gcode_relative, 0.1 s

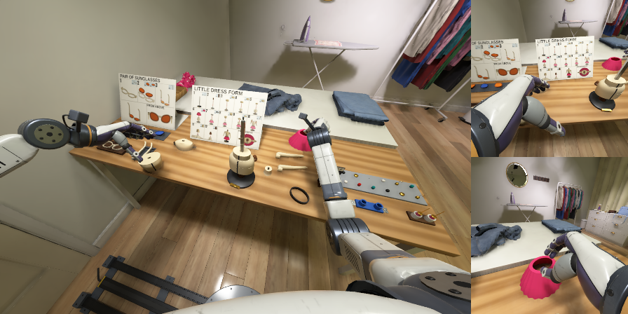R 717 -463 154, 70 -2 -72, 37 -84 39, 26, tips 15 26 125, 23 67 125, 6 68 125, -10 40 66, -21 39 60. L 574 238 252, -2 -59 -81, -98 18 -10, 96, tips 15 9 124, 21 -102 125, 4 -102 126, -13 -103 122, -27 -98 105. Base. Head -8 46. Camera 130 -11 613, 69 -10 -72, -14 -99 0

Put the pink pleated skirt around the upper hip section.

T1 G91 G1 X4.0 Y-13.9 Z-4.1 A-0.8 B0.5 C-4.0 S26.4
T2 G91 G1 X0.0 Y0.0 Z0.0 A0.0 B0.0 C0.0 S95.5
